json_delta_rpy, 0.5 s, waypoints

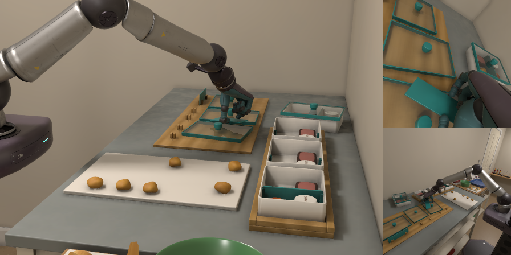R 594 404 887, 0 -1 -100, 51 86 0, 21, tips 17 22 107, 17 72 107, 6 44 64, -10 42 57, -22 42 51. Base. Camera 800 -1045 1322, -21 93 -30, 97 22 0

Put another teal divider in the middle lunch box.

{"arm": {"position": {"x": 5.5, "y": -7.4, "z": 52.9}, "rotation": {"roll": 0.5, "pitch": 0.1, "yaw": -2.3}, "grip": 0.06, "thumb": {"thumb_x": 0.2, "thumb_y": 5.8, "thumb_z": -1.5}, "index": {"index_x": 0.9, "index_y": -5.3, "index_z": -1.6}, "middle": {"middle_x": 0.0, "middle_y": 0.2, "middle_z": 0.3}, "ring": {"ring_x": 0.0, "ring_y": 0.1, "ring_z": 0.0}, "little": {"little_x": 0.6, "little_y": -0.4, "little_z": 0.6}}, "base": {"forward": 0.0, "left": 0.2, "turn_left": 0.0}}
